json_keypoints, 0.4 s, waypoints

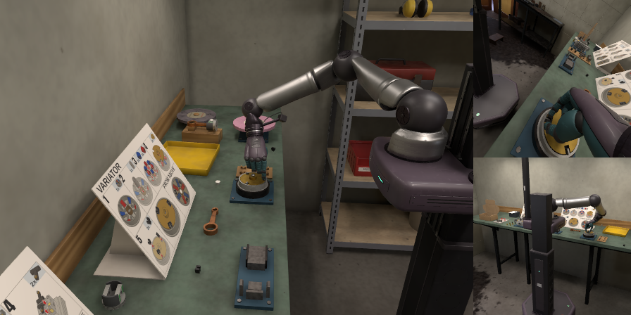R 448 -229 74, -15 -1 -99, -2 100 -1, 4, tips 15 34 124, 15 61 125, 6 45 62, -10 43 56, -22 42 51. Base. Camera 443 925 709, 8 -89 -44, -100 -9 0
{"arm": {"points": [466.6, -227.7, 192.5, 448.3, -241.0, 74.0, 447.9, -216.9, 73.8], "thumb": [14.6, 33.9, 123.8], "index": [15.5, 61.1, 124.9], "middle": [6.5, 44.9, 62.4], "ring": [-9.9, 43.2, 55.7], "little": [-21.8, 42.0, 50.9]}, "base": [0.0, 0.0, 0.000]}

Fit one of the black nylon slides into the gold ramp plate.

{"arm": {"points": [466.7, -227.6, 192.6, 448.5, -240.2, 74.1, 448.0, -217.5, 73.9], "thumb": [14.6, 33.3, 123.9], "index": [15.5, 61.6, 124.9], "middle": [6.4, 45.0, 62.3], "ring": [-10.1, 43.5, 55.6], "little": [-21.5, 41.9, 50.9]}}
